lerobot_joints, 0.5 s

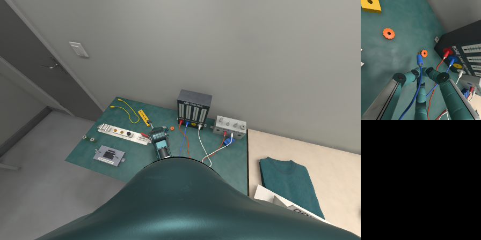R joints -17 -1 116 10 -80 101, 477 63 884, 50 -36 -79, -18 -93 31, 0, tips 0 -6 155, 6 3 154, -6 3 155. Torso joints 716. Base. Camera 101 -5 1598, 55 -4 -83, -7 -100 0
{"j1.pos": -16.6, "j2.pos": -1.1, "j3.pos": 116.1, "j4.pos": 9.8, "j5.pos": -79.8, "j6.pos": 101.4, "grip.pos": 0, "thumb_x.pos": 0.0, "thumb_y.pos": -5.9, "thumb_z.pos": 154.8, "index_x.pos": 6.0, "index_y.pos": 3.4, "index_z.pos": 153.6, "middle_x.pos": -5.9, "middle_y.pos": 3.4, "middle_z.pos": 154.9, "t1.pos": 715.8, "forward.pos": 0.0, "left.pos": 0.0, "turn_left.pos": 0.0}

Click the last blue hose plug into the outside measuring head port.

{"j1.pos": -28.7, "j2.pos": -7.5, "j3.pos": 107.1, "j4.pos": -4.4, "j5.pos": -59.2, "j6.pos": 110.0, "grip.pos": 8, "thumb_x.pos": 0.0, "thumb_y.pos": 12.1, "thumb_z.pos": 144.8, "index_x.pos": -11.0, "index_y.pos": -6.5, "index_z.pos": 142.6, "middle_x.pos": 14.1, "middle_y.pos": -8.6, "middle_z.pos": 141.9, "t1.pos": 715.8, "forward.pos": 0.0, "left.pos": 0.0, "turn_left.pos": 0.0}
